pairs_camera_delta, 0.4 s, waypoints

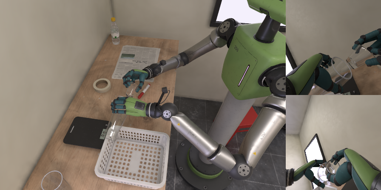R -49 -38 900, -21 80 -56, -80 -47 -38, 37, tips 15 19 124, 24 71 125, 5 71 125, -10 42 56, -22 42 51. L -93 57 855, -62 26 74, 76 46 47, 76, tips 16 3 125, 21 -88 125, 4 -88 126, -12 -86 122, -27 -85 109. Camera 893, -1 -67 -74

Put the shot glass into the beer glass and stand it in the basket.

R: position x=-12 y=+36 z=-13 rotation rx=+3.1 ry=+1.5 rz=+0.9 grip=-15 thumb thumb_x=+4 thumb_y=+33 thumb_z=-10 index index_x=-3 index_y=-17 index_z=-5 middle middle_x=+0 middle_y=-16 middle_z=-6 ring ring_x=+0 ring_y=+0 ring_z=+0 little little_x=+1 little_y=+0 little_z=+0 | L: position x=+0 y=+0 z=-1 rotation rx=-0.5 ry=-0.4 rz=+0.3 grip=-14 thumb thumb_x=-4 thumb_y=-33 thumb_z=+0 index index_x=-1 index_y=+18 index_z=-1 middle middle_x=+0 middle_y=+11 middle_z=-1 ring ring_x=+0 ring_y=+5 ring_z=+0
